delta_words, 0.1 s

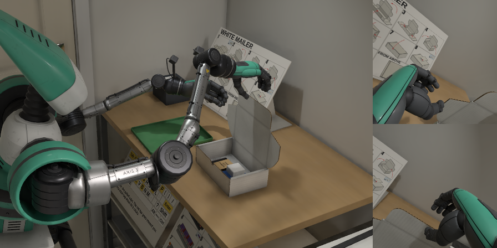R 219 733 1560, 37 91 18, 81 -41 41, 39, tips 15 20 124, 21 74 125, 4 75 125, -12 74 122, -28 76 109. L 134 847 1725, 70 26 -67, -69 0 -72, 27, tips 15 -26 124, 21 -68 125, 4 -68 125, -13 -69 121, -28 -71 110. Base. Camera 1834, 1 48 88, 100 -2 0

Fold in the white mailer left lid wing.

R right 1 open 1t500500500i500500500m500499500r500500500l500500500 L right 1 near 1 close 1t500500500i500500500m500500500r500500500l500500500 B500500500
